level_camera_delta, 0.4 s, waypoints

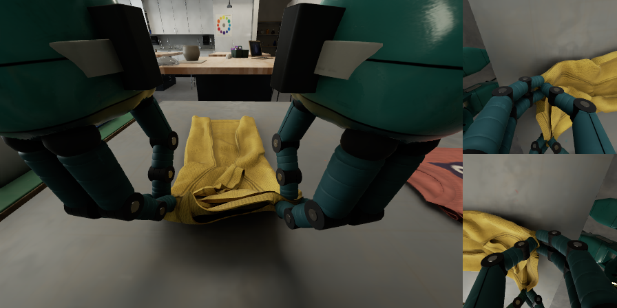R 61 121 93, -5 100 3, 20 3 -98, 0, tips 0 -11 144, 12 2 146, -12 1 146. L -74 120 99, 5 100 5, 18 -6 98, 0, tips 0 9 145, 12 -2 146, -12 0 147. Base. Head 0 35. Camera 196, 0 57 82, 100 0 0

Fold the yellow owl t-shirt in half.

R500491503500501500500t500525486i500480488m500479487 L500491502499499500500t500474485i500520488m500521487 B500500500
